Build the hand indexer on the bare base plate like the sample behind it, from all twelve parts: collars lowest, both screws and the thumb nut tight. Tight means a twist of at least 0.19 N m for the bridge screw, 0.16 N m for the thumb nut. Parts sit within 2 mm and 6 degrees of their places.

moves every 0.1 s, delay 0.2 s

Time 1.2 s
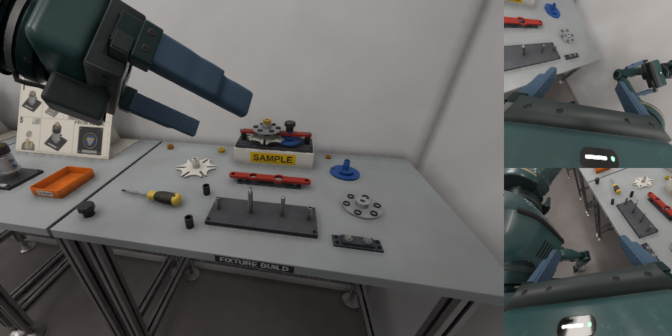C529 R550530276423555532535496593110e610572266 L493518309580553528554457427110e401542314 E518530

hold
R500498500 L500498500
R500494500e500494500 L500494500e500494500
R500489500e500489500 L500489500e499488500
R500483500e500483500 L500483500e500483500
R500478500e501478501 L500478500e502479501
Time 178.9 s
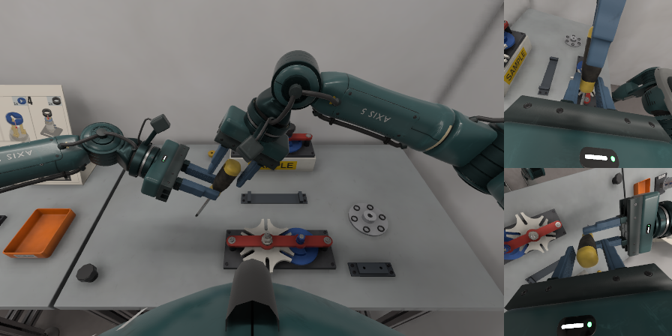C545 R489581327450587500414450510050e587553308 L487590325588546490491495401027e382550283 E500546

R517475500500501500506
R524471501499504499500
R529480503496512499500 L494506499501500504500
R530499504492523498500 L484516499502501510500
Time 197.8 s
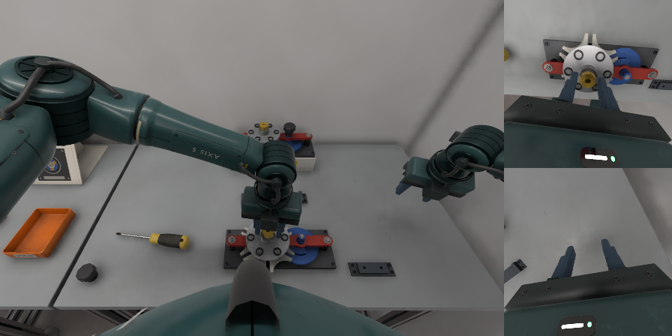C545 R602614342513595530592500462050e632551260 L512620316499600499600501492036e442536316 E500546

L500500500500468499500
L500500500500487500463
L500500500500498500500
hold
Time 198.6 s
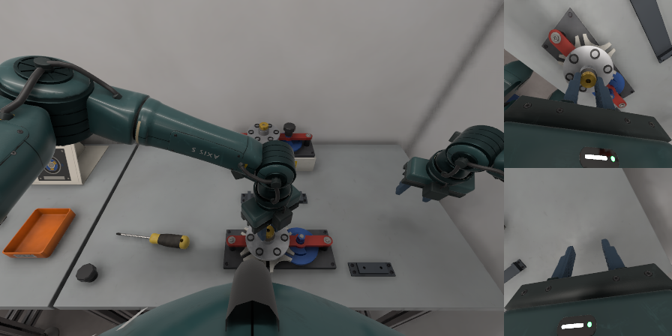C545 R602614342513595530592500462050e632551260 L512620316500600499583501555026e442536316 E500546

L500501500500504500500
L500501500500523500500
L500501500500544500500
L500501500500555500500
L500501500500557500500e502499500
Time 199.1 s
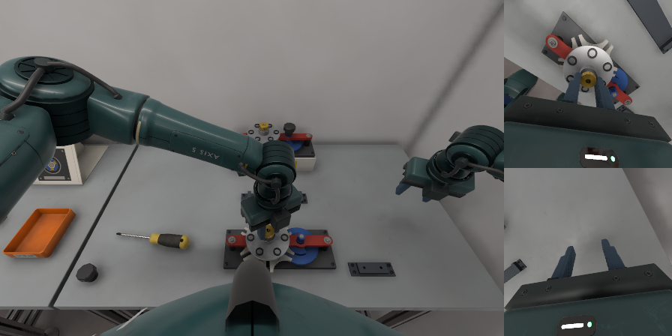C545 R602614342513594530592500462050e632551260 L512620316500600499593501537026e442536316 E500546

L500501500500558500500
L500501500500558500500
L501501500500558500500
L501501500500558500500
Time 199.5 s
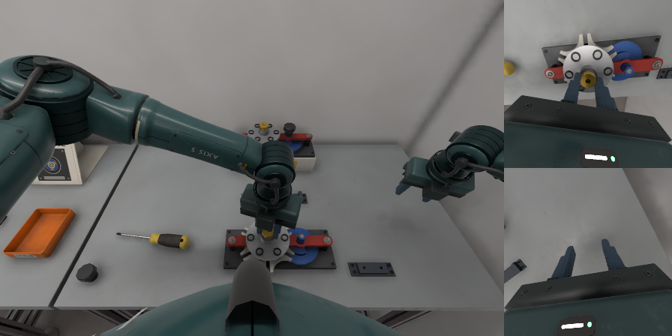C545 R602614342513594530592500462050e632551260 L511620316500600499590500457026e442536316 E500546

L501501500500557500500
L501501500500558500500
L501501500500558501500
L501501499500558500500e503498500
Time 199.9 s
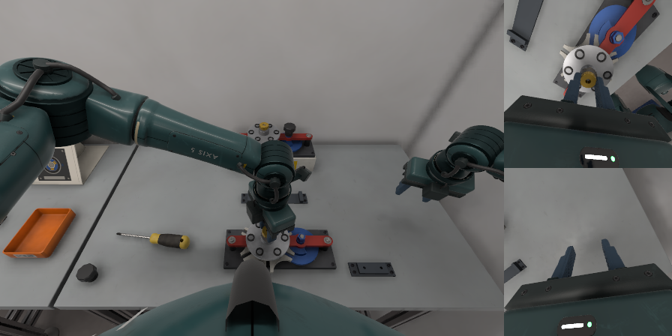C545 R602614342513595530592500462050e633551260 L511620316500600499531499405026e442536316 E500546

L501501499500557500500
L501501499500558500500
L501501499500558500500
L501501499500557500500
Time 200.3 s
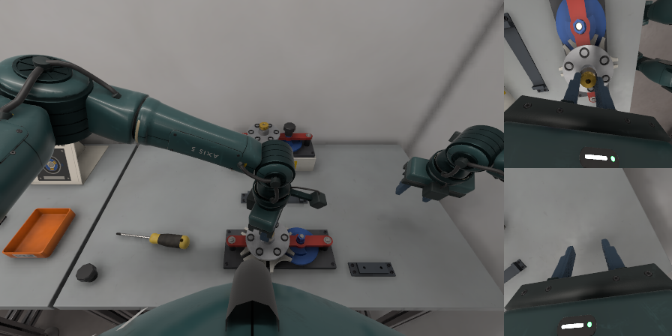C545 R602614342513595530592500462050e632551260 L511620316499600499450499413026e442535316 E500546

L501501498500558500500
L501501498500558500500
L501501498500558500500
L501501498500558500500
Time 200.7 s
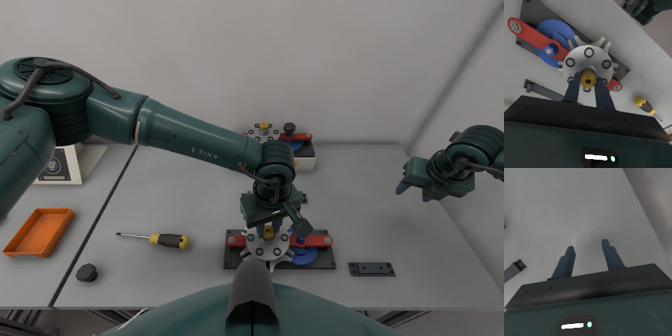C545 R602614342513595530592500462050e632551260 L511620317500600500403500477026e442536316 E500546

L500501498500558501500
L500501498500558501500e503498500
L500501498499558501500
L500501498499554501500
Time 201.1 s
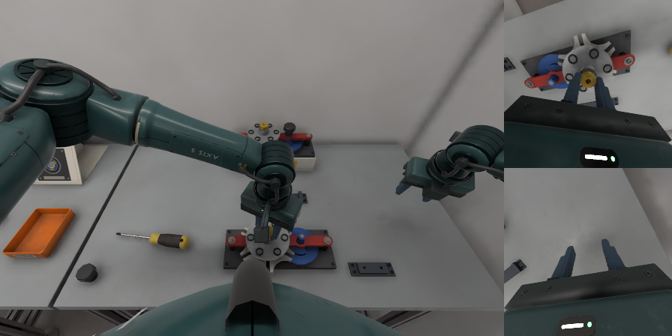C545 R602614342513595530592500462050e632551260 L512620317500600500417500556026e442536316 E500546

L500501498500535501500
hold
hold
hold
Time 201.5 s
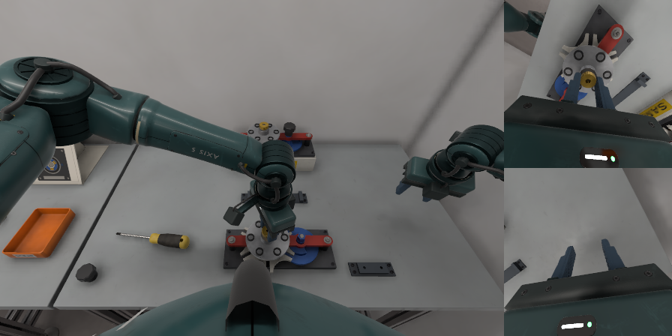C545 R602614342513595530592500462050e632551260 L512620316500600499465501594026e442536316 E500546

L500500500500500500500
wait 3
L500500500500500500510
L500500500500500500508
hold
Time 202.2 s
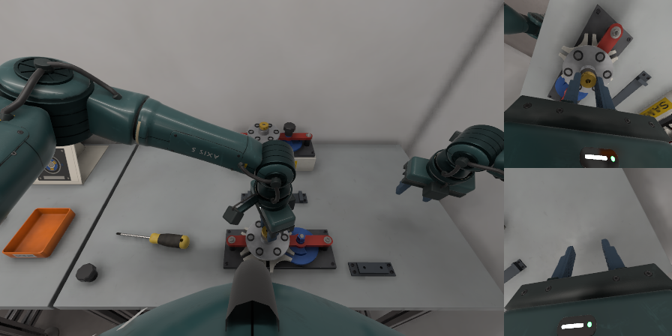C545 R602614342513595530592500462050e632551260 L512620316500600499466501594026e442536316 E500546

hold
L500500500500491500500
L500501499500471500500
L499501499500454500500
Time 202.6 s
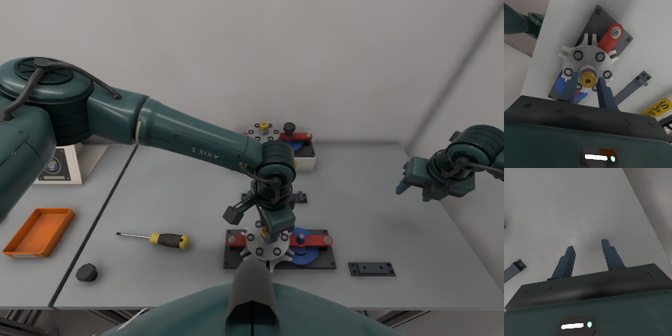C545 R602614342513595530592500462050e632551260 L512620316500600499466501594034e442536316 E500546

L499500499500447500500
L500500500500446500500
L500500500500446500500e501498500
L500500500500446500500
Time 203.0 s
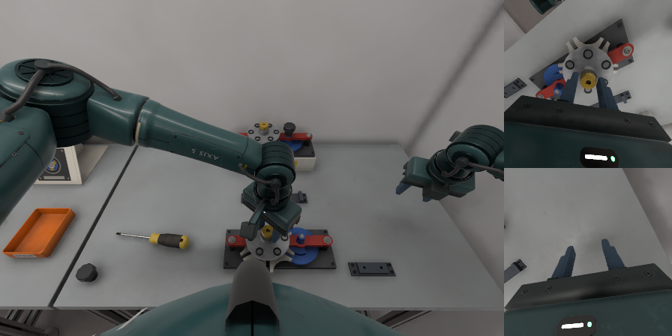C545 R602614342513595530592500462050e632551260 L511620316500600499421500562034e442536316 E500546

L500500500500445500500
L500500500500445499500
L500500500500445499500
L500500500500446500500e501500500
